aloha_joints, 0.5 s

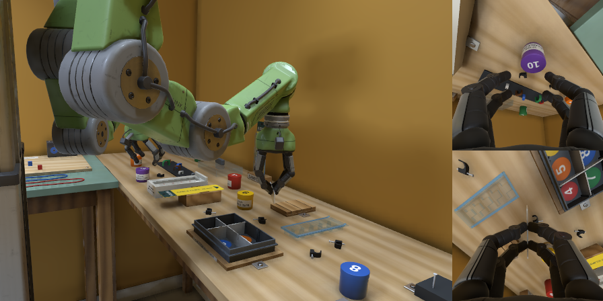R joints -25 -10 63 60 121 147 -5, 461 -14 93, 0 1 -100, -87 49 0, 0, tips 19 -6 145, 18 6 145, -18 5 146, -18 -6 146. L joints 59 -45 53 105 156 106 39, 292 471 79, 35 29 -89, -63 78 0, 55, tips 18 36 147, 18 -35 146, -18 -35 146, -18 35 146. Torso joints 712. Base. Camera -37 -668 333, 48 86 -19, 88 -48 4
[1.025, -0.790, 0.927, 1.832, 2.714, 1.841, 0.675, 0.44, 0.018, 0.036, 0.147, 0.018, -0.035, 0.146, -0.018, -0.035, 0.146, -0.018, 0.035, 0.146, -0.444, -0.183, 1.097, 1.056, 2.106, 2.573, -0.085, 0.00, 0.019, -0.006, 0.145, 0.018, 0.006, 0.145, -0.018, 0.005, 0.146, -0.018, -0.006, 0.146, 0.712, 0.000, 0.000, 0.000]

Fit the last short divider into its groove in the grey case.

[1.025, -0.765, 0.886, 1.851, 2.713, 1.844, 0.674, 0.44, 0.018, 0.035, 0.146, 0.018, -0.036, 0.146, -0.018, -0.036, 0.146, -0.018, 0.036, 0.146, -0.432, -0.454, 1.207, 1.236, 2.041, 2.643, 0.222, 0.00, 0.019, 0.013, 0.134, 0.018, -0.022, 0.127, -0.018, -0.025, 0.126, -0.018, 0.023, 0.127, 0.716, 0.000, 0.000, 0.000]
